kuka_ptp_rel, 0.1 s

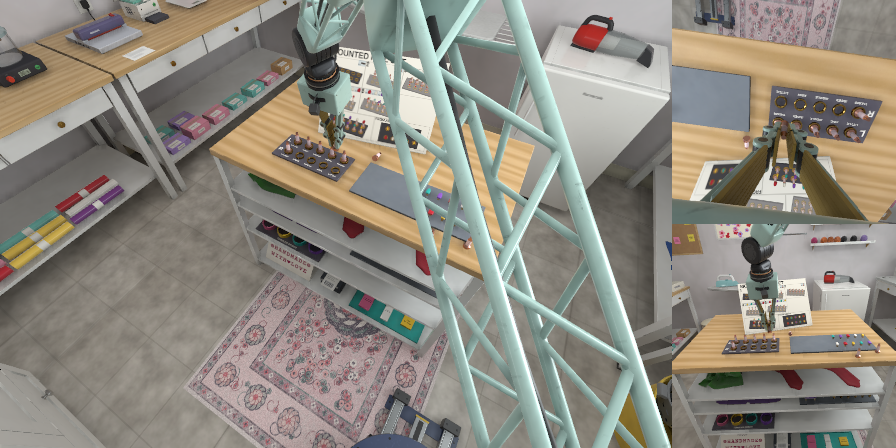R joints -46 55 76 -16 41 58, 759 680 121, 24 -1 -97, 0 100 -1, 11. Torso joints 216. Camera 44 248 777, 52 31 -80, 51 -86 0

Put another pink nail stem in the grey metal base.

PTP_REL {A1 -1.05, A2 1.16, A3 -2.78, A4 0.27, A5 1.76, A6 0.54}
GRIP(0.0)
